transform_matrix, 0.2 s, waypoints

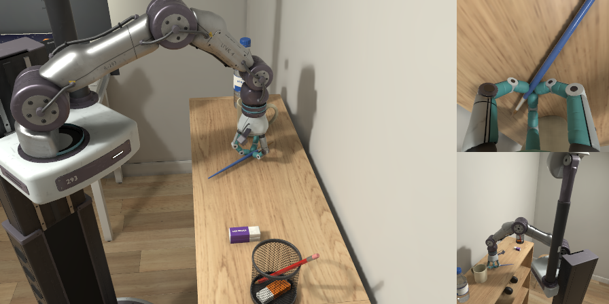R 301 386 1057, 0 -1 -100, -98 19 0, 8, tips 0 -13 111, 9 5 110, -8 5 109. Camera 798 -318 1679, -52 63 -58, 77 63 0
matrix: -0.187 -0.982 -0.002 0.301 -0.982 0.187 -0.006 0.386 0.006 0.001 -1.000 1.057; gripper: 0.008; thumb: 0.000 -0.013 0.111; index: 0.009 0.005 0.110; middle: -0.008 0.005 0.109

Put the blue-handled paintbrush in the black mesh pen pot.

matrix: -0.186 -0.982 -0.001 0.301 -0.982 0.186 -0.007 0.386 0.007 0.000 -1.000 1.068; gripper: 0.000; thumb: 0.000 -0.010 0.110; index: 0.006 0.003 0.108; middle: -0.007 0.004 0.108
